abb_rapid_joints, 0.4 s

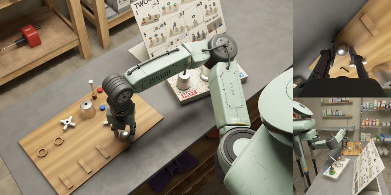R joints 50 106 -74 123 113 -94 -51, 588 98 32, 0 0 -100, 79 61 0, 41. Torso joints 579. Base. Camera 172 435 943, 40 -44 -80, -75 -66 -1
MoveAbsJ [50.1,106.4,-73.7,123.3,112.5,-94.3,-51.3], vmax, fine, tool0;
g_MoveTo 41.3;
Set_torso [579.3];
Set_base [0.0,0.0,0.0];

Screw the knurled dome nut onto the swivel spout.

MoveAbsJ [50.1,106.3,-73.7,123.3,112.5,-94.2,-51.3], vmax, fine, tool0;
g_MoveTo 24.3;
Set_base [-0.1,-0.1,0.0];
